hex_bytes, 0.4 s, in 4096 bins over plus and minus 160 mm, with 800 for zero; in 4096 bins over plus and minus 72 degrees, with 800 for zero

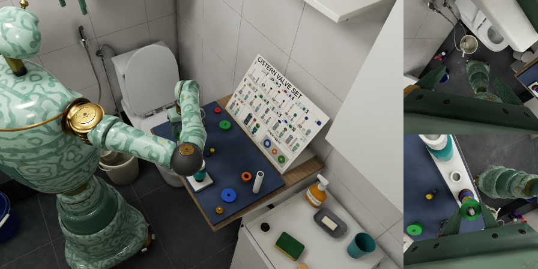R -72 965 752, -15 98 -9, -93 -17 -33, 43. L -528 723 1227, 0 100 0, 87 0 -50, 110. Base. Camera 1115, 1 79 61, 100 -1 0

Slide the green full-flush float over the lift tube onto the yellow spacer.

7FC8058798EA7D3801A76800800800800800800000800800800
